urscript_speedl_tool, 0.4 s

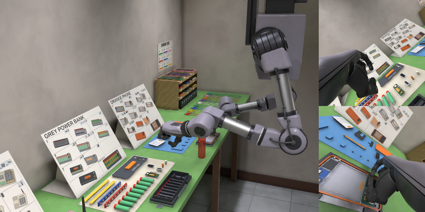R 268 745 1824, 0 100 0, -85 0 53, 14, tips 15 26 108, 22 65 110, 5 45 65, -12 42 57, -28 40 52. L 15 555 1285, -39 87 31, 68 50 -54, 10, tips 16 -29 108, 22 -64 110, 5 -43 74, -11 -40 66, -27 -37 59. Base. Camera 758, -1 30 96, 100 2 0

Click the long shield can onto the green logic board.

speedl(in_tool([0.000, 0.000, 0.000, 0.00, 0.00, 0.00]), a=5) # right
rq_move(200) # right
set_thumb([0.001, -0.010, 0.000]) # right
set_index([0.000, 0.014, 0.000]) # right
set_middle([0.000, -0.001, 0.014]) # right
set_ring([0.000, -0.003, 0.011]) # right
set_little([0.000, -0.003, 0.011]) # right
speedl(in_tool([0.000, 0.000, 0.000, 0.00, 0.00, 0.00]), a=5) # left
rq_move(227) # left
set_thumb([0.000, 0.000, 0.000]) # left
set_index([0.000, 0.000, 0.000]) # left
set_middle([0.000, 0.000, 0.000]) # left
set_ring([0.000, 0.000, 0.000]) # left
set_little([0.000, 0.000, 0.000]) # left
set_base([0.000, 0.000, 0.000])
